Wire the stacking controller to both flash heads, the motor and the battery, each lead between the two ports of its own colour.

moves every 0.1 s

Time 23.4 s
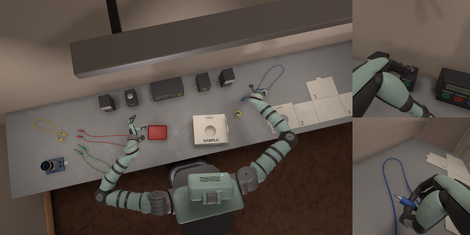C579 R635857363492590543598500518001t516528590i516547591m505538552e649796275 L445823305553562558574500433080t513510603i518411604m503411605e404813203

B499564500
B500563500
B500558500
B499552500
B499544500
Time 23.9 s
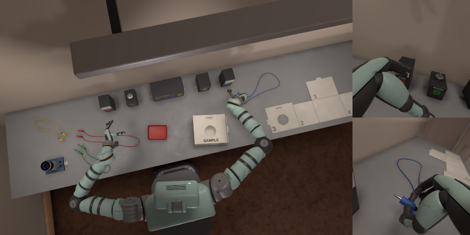C579 R603856355492590543598500518001t516528590i516547591m505538552e617796268 L413823297553562558574500433080t513510603i518411604m503411605e371813195

B500535500
B500525500
B500514500
hold
hold
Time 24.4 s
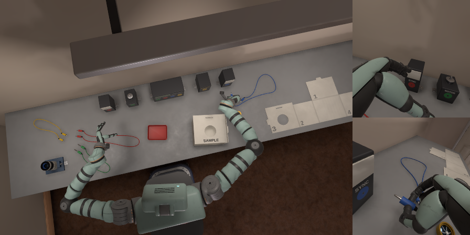C579 R594856353492590543598500518001t516528590i516547591m505538552e605796265 L404823295553562558574500433080t513510603i518411604m503411605e360813193

hold
Rt502511495
hold
hold
hold
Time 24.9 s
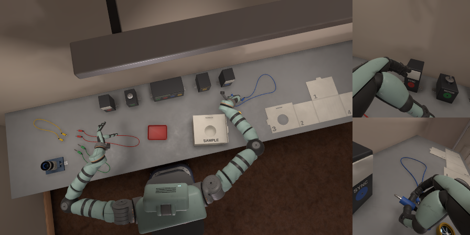C579 R594856353492590543598500518001t516528590i516547591m505538552e606796265 L405823295553562558574500433080t513510603i518411604m503411605e360813193

hold
R500502503499500500500
R499506508498499500500
R498510513497498499500
R497512516496498498500
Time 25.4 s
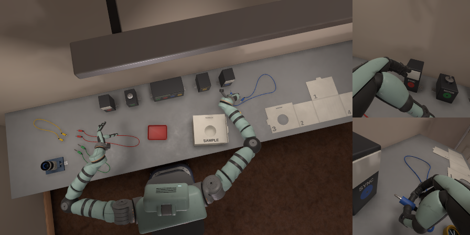C579 R594861358492592539598500520001t516528590i516547591m505538552e602799268 L405823295553562558574500433080t513510603i518411604m503411605e360813193

R497514519495498499500t501513494i502487490
R497514519495498499500t502516492i503484488
R497511517496498499500t502518490i504482486
R497507514498498499500t503521488i505481484
R497503510499499499500t503523486i506479482
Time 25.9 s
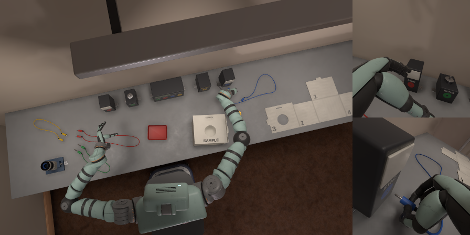C579 R592868367492595532597500523001t516529590i516547591m505538552e591806277 L405823295553562558574500433080t513510603i518411604m503411605e360813193

R498500506
Rt502519490i504482486m500501499
R500498500t502514493i504485489
Rt501511495i503488492
hold
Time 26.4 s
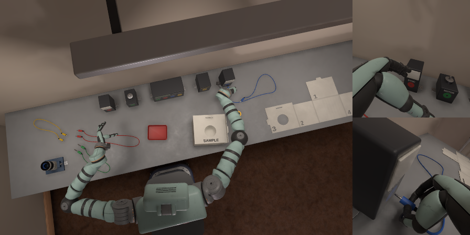C579 R592868369492595532597500523001t516528590i516547591m505539551e588807278 L405823295553562558574500433080t513510603i518411604m503411605e360813193

Rm500499501
hold
R500498499
R500498500
R499498502
R498498504
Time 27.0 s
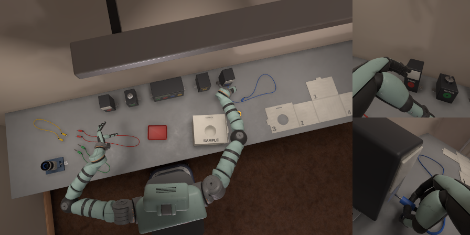C579 R592868370492595532597500523001t516528590i516547591m505538552e587807279 L405823295553562558574500433080t513510603i518411604m503411605e360813193

R498498503
hold
hold
hold
hold
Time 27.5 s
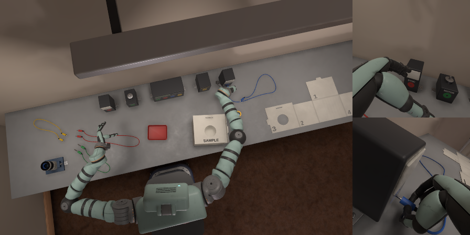C579 R591868371492595532597500523001t516528590i516547591m505538552e586808279 L405823295553562558574500433080t513510603i518411604m503411605e360813193

R499499502
R497499505
R496498506t502513494i503487491
R495498507t503516492i504485488
R495499507t503518490i505483486
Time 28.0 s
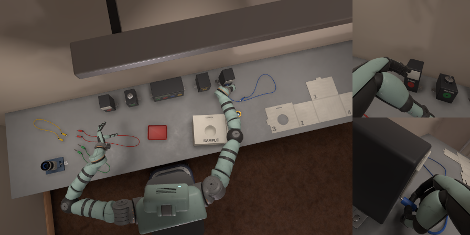C579 R591868373493595532597500523001t515529590i516547591m505538552e582809281 L405822295553562558574500433080t513510603i518411604m503411605e360813193

R496498508t504520488i505481484
Rt505522486i506479481
Rt506525482i506477480
R495499504
Rt506524483
hold
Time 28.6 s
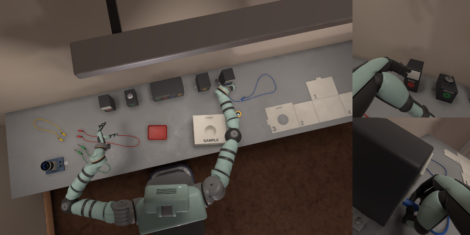C579 R591868374493594532597500523000t512530589i515547591m505538552e580809282 L405822295553562558574500433080t513510603i518411604m503411605e360813193

R497499502501499501500
R499499500502499501500
R500498498503500501500
R501498497503500501500
hold
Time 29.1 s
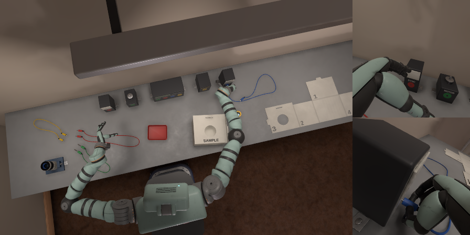C579 R591868373491593536597500523000t513530590i515547591m505538552e584809280 L405823295553562558574500433080t513510603i518411604m503411605e360813193

R500498498
hold
Rt505523483i506478481
Rt504519487i504481485m500501499
Rt504516491i504484489m500501498
Rt503511493i503487492
R500498498t502511494i502488493m500499500
